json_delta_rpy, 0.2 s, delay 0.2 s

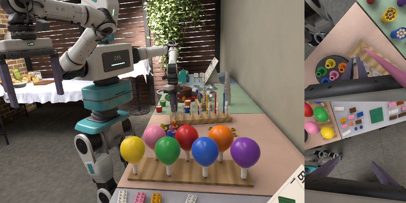R 310 -521 409, 0 0 -100, 0 -100 0, 128. L 313 282 106, -1 0 -100, 21 98 0, 15. Base. Camera 946 -825 550, -56 78 -29, 82 56 -8

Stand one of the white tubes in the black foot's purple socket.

{"left": {"position": {"x": 0.7, "y": -0.3, "z": 19.1}, "grip": 0.00}}
